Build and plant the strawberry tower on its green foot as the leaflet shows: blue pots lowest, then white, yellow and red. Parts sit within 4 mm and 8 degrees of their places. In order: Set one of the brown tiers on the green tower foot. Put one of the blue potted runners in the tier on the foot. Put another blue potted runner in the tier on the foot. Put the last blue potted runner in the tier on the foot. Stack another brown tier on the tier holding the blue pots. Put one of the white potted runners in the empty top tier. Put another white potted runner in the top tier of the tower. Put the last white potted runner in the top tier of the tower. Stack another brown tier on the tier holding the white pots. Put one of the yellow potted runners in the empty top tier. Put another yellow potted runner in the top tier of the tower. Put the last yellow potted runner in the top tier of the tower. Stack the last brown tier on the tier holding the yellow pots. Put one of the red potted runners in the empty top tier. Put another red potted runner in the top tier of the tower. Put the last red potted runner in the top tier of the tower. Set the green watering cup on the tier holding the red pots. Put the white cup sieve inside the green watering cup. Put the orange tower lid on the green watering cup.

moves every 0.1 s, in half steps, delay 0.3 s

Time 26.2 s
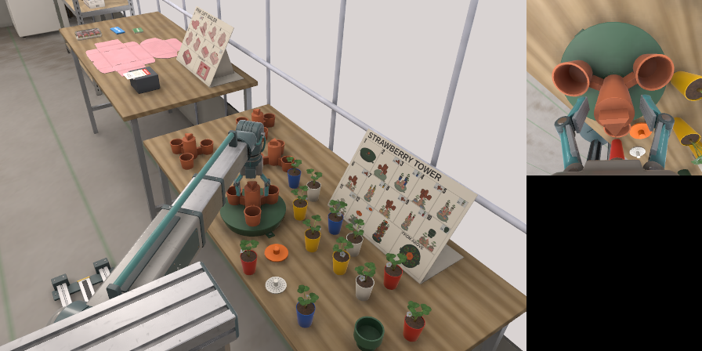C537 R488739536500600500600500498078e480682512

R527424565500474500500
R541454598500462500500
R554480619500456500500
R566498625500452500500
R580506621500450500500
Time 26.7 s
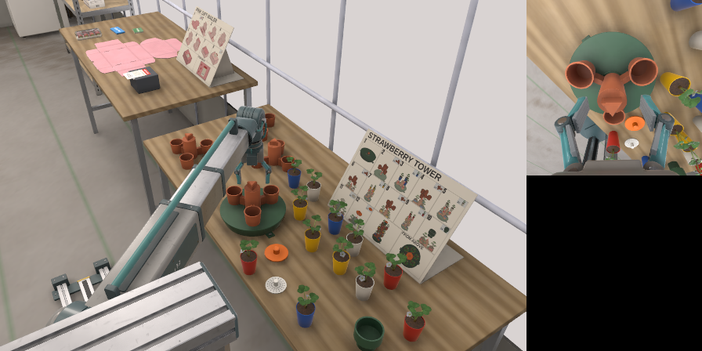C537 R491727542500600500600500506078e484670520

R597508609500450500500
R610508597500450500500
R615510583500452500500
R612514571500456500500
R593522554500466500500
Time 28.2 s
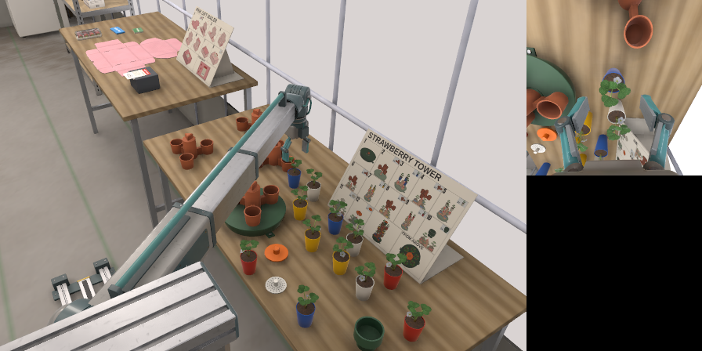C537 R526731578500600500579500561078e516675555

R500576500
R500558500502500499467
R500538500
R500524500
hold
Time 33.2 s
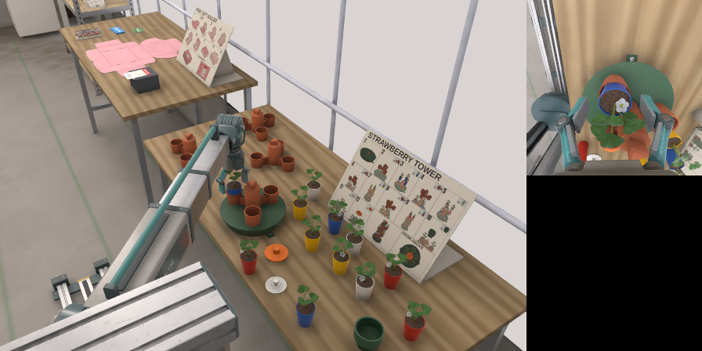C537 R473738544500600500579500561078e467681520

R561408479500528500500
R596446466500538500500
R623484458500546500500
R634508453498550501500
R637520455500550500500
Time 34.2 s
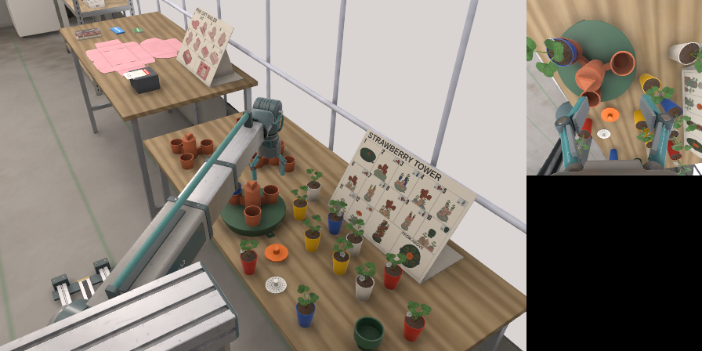C537 R507721533500600500598500519078e497666510

R639528454499550498500
R637528455499550498500
R632526454499548498500
R625524457500546500500
R608520463500536500500
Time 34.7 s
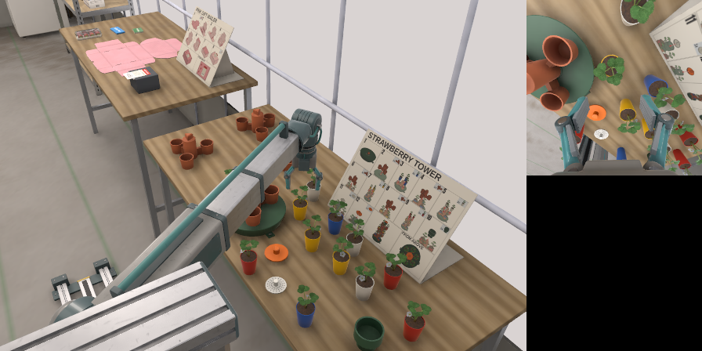C537 R534727524500600500599500485078e521671502

R586516472500524500500
R553510482
R526506490
hold
hold
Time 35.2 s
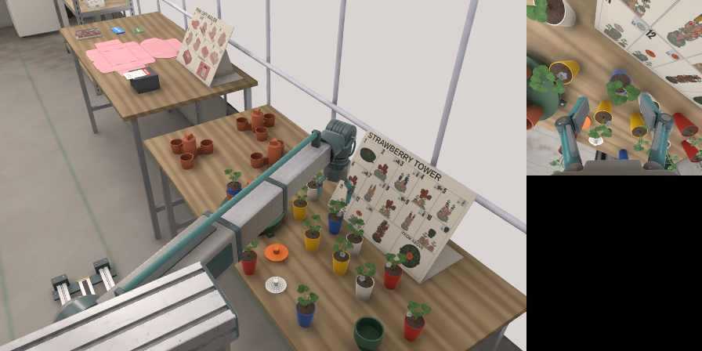C537 R555730517499600500593501463078e539674497

hold
R500502500500516500500
R500502500500530500500
R500504500500542500500
R500504500500546500500
R500504500500548500500
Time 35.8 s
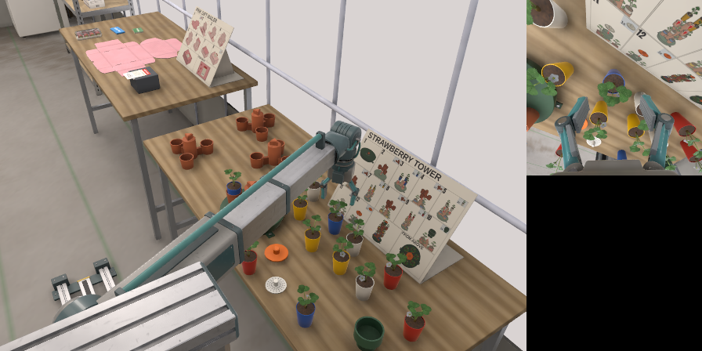C537 R556731516500600500591500459078e540675497

R500504500500548500500
R500502500500550500500
R500502500500550500500
R500504500500548500500
R499504498500548500500
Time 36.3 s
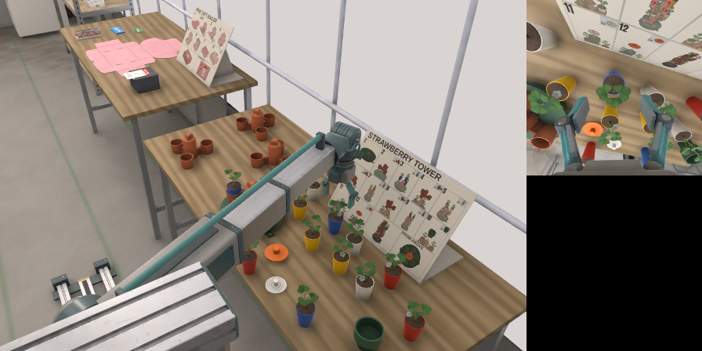C537 R556732517500600500574500432078e540675497

R499504498500548500500
R499504498500548500500
R500504500500548500500
R498504501500548500500
R498504501500548500500
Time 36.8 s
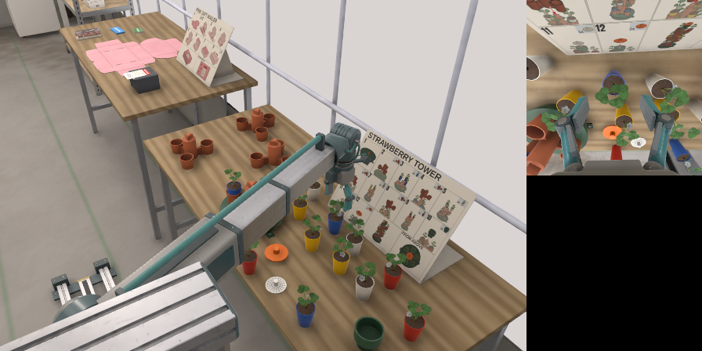C537 R556732516500600500547500412078e540676496

R498502501500548500500
R500502500500548500500
R500506500500546500500
R500522500500534500500
R500540500
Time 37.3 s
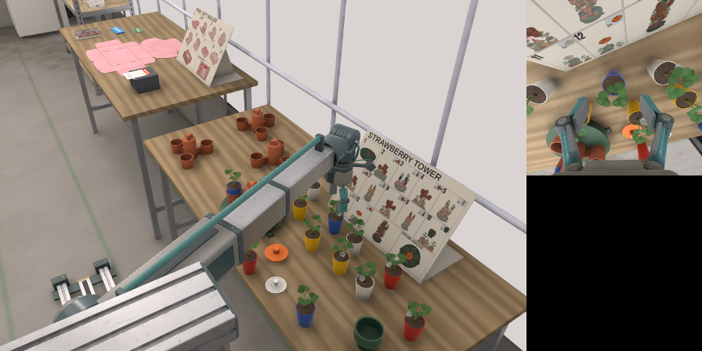C537 R555733516500600500516500401078e540677497

R500562500
R500574500
R500572500
R500556500500500500468
R500538500
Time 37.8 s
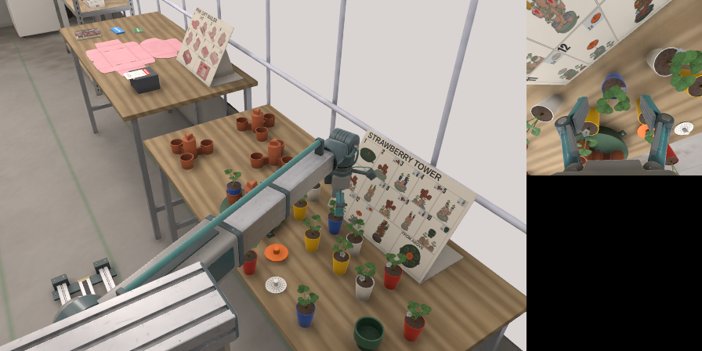C537 R555740516500600500497500400078e540684497

R500522500
hold
R500506500
hold
hold
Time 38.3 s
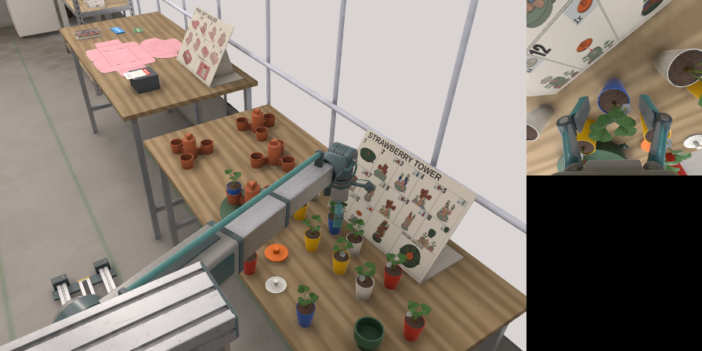C537 R555749516500600500497500400066e540691497

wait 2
R500478500
R500452500
R500416500
R498390501
R486374508
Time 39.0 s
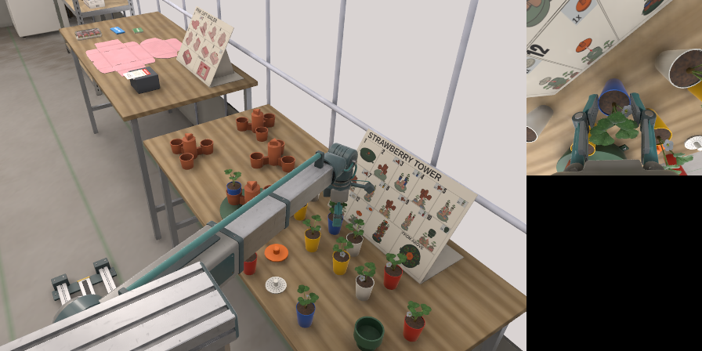C537 R555748516500600500497500400049e540689497

R470372518
R444386532
R419406546
R398432558
R386452565
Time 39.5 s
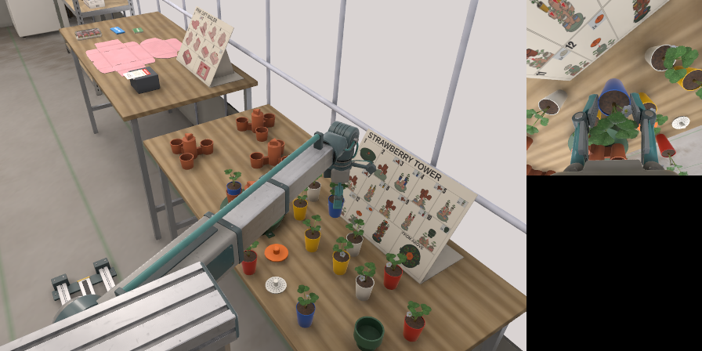C537 R553726518500600500497500400049e536669498

R378472568
R375486571
R373498572
R375510571
R382526566
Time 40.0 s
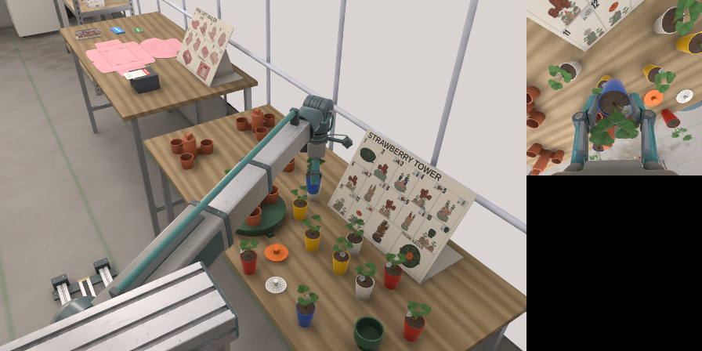C537 R532715529500600500497500400049e517660509

R396540559
R423552544
R451556529
R473542514
hold
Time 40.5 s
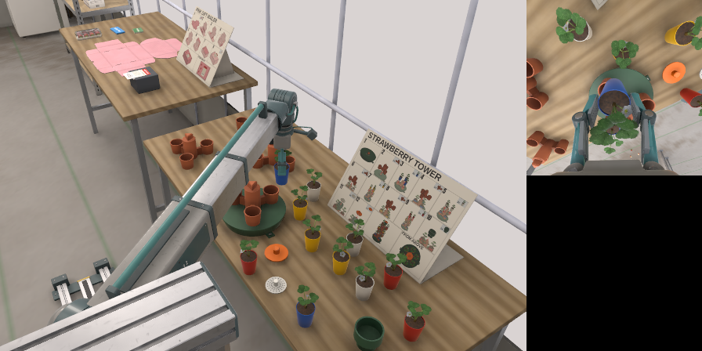C537 R509718543500600500497500400049e498665520

hold
hold
hold
R500526500
R500550500
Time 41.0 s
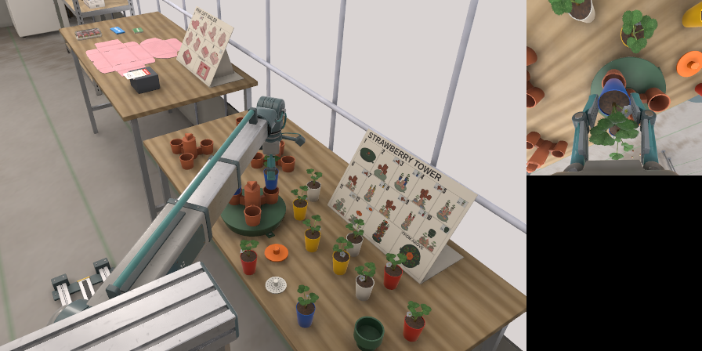C537 R504725545500600500497500400049e495669522

R500566500
R500564500
R500550500
R500538500500500500529
R500522500
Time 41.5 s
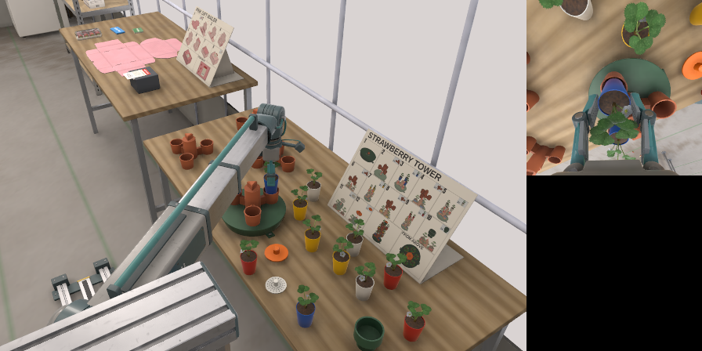C537 R504733545500600500497500400049e495677522

R500514500
hold
hold
hold
hold
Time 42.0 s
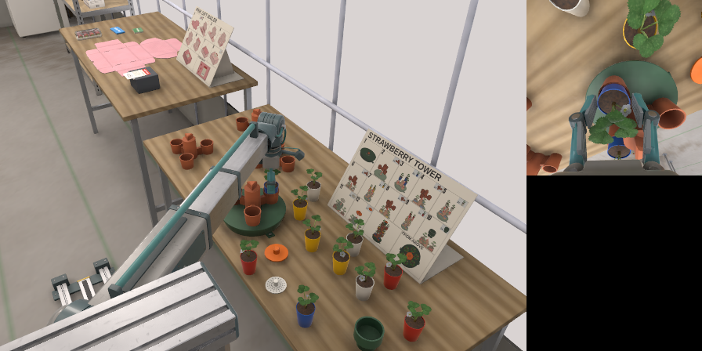C537 R504738545500600500497500400066e495681522

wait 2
R500462500
R499424498
R501390491500496500500
R504380477500494500500
R510404441500488500500
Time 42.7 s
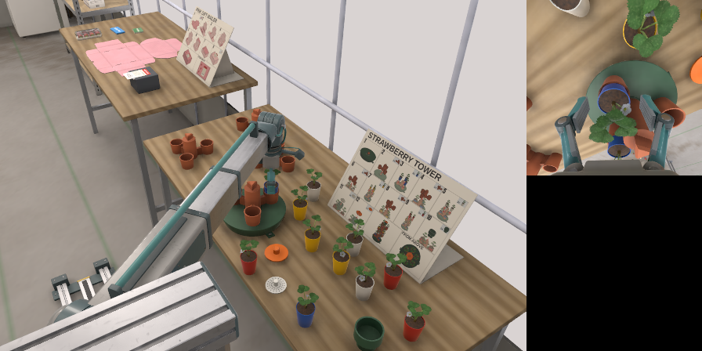C537 R504734545500600500497500400078e495677522

R515436404500482500500
R522470376500478500500
R525494362500476500500
R524506360500476500500
R525512358498476501500
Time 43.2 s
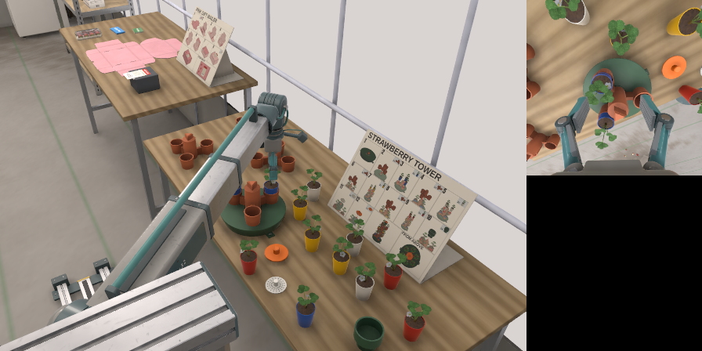C537 R506717533500600500506500400078e496663510

R523514359498478501500
R525516358498478501500
R526516360500478500500
R524516360499476498500
R524516360499476498500
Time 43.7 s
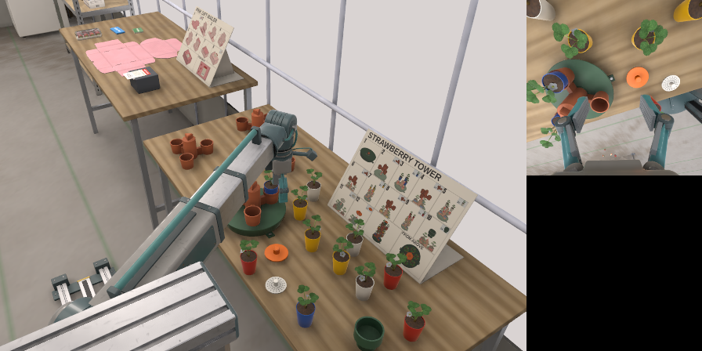C537 R511719505500600500522500402078e499664483

R523516359499476498500
R525514358500476500500
R525514358498476501500
R523516359498476501500
R523516359497478499500
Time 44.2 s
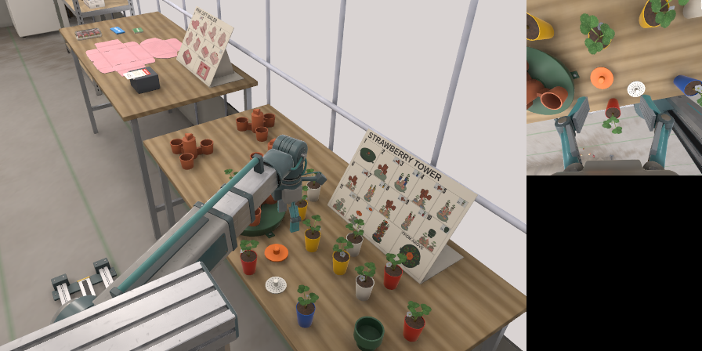C537 R516722477500600501538501407078e502667457

R523516359499478498500
R524516360499478498500
R524518365500478500500
R521522374498478501500
R517528397498484501500
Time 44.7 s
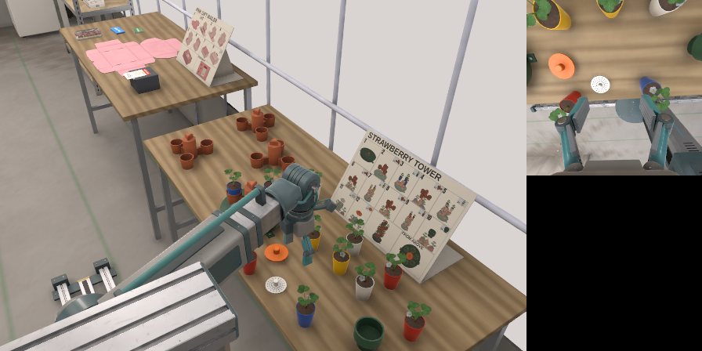C537 R521725449500600501552501415078e504670431

R514532424497488499500
R509526456
hold
hold
R499500498500500500500
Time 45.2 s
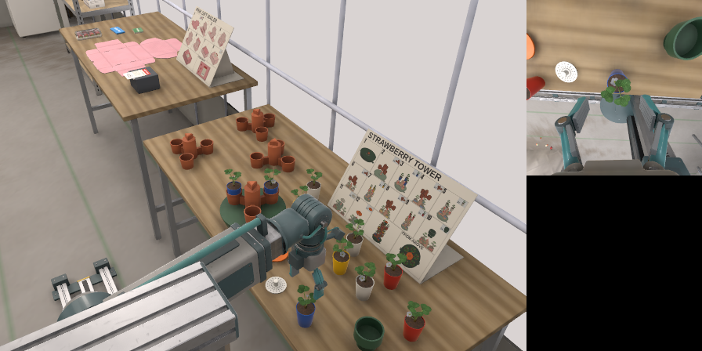C537 R525730430500600500561500421078e505675414

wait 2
R500502500500484500500
R501504502500468500500
R501506502500454500500
R499506503500450500500
R499506503500448500500
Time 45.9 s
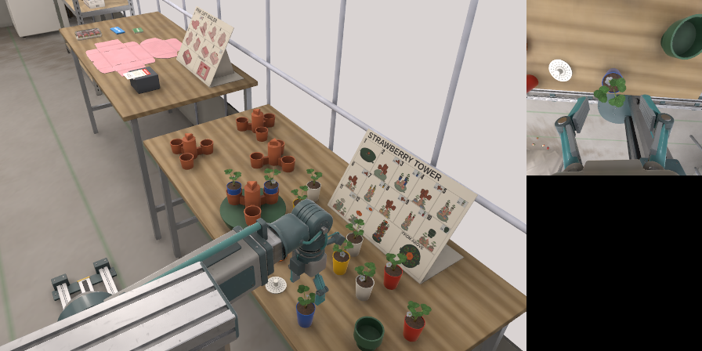C537 R525731429500600500564500423078e505675414

R499506503500446500500
R500506500500446500500
R500508500500446500500
R500508500500448500500
R499510503500450500500
